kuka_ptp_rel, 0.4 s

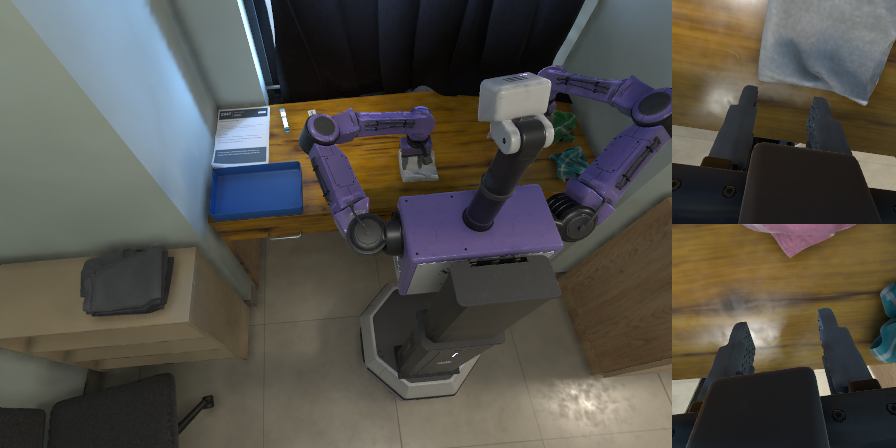R joints 146 41 14 98 -31 -70 33, 512 -355 142, 0 0 -100, 9 -100 0, 54. L joints 107 24 67 105 -54 -83 100, 446 37 90, 0 -1 -100, 0 -100 1, 42. Torso joints 667. Base. Camera -342 318 1179, 47 0 -88, -8 -100 -4

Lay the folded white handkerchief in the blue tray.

R: PTP_REL {A1 0.05, A2 -0.02, A3 0.00, A4 0.01, A5 0.04, A6 -0.04, A7 0.03}
L: PTP_REL {A1 0.02, A2 0.85, A3 0.10, A4 0.41, A5 -0.05, A6 -0.32, A7 -0.22}
